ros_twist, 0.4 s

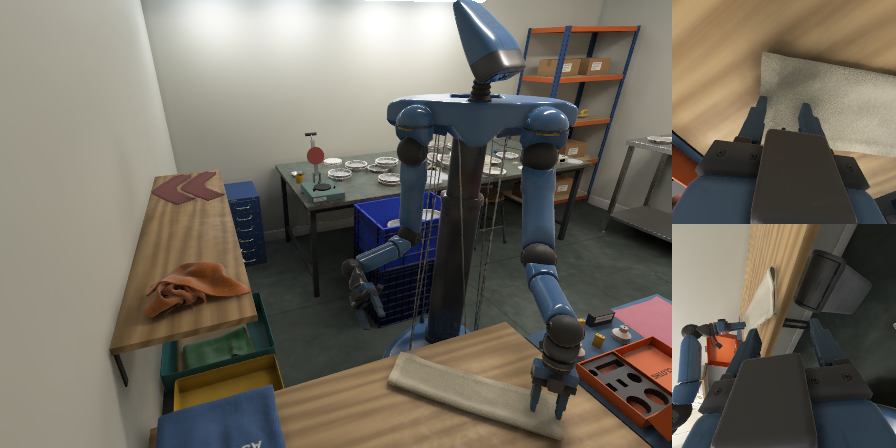R 490 -282 843, 79 51 -35, 2 -58 -81, 71. L 706 201 827, 23 -4 -97, -15 -99 0, 47. Base. Camera 1462 -144 1676, -87 -23 -44, -25 97 -2

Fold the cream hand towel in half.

right_twist: {linear: {x: 0.000, y: 0.000, z: 0.000}, angular: {x: 0.00, y: 0.00, z: 0.00}}
right_gripper: {position: 0.071}
left_twist: {linear: {x: 0.001, y: 0.000, z: -0.007}, angular: {x: 0.00, y: 0.00, z: 0.00}}
left_gripper: {position: 0.044}
cmd_vel: {linear: {x: 0.000, y: 0.000}, angular: {z: 0.000}}
